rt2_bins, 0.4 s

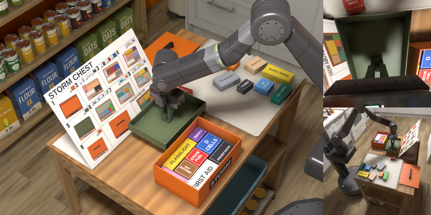R 630 241 86, 1 -1 -100, -100 0 -1, 12. Camera -40 1092 1215, 44 -54 -71, -80 -60 -4

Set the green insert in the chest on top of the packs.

0 113 141 169 128 128 128 237
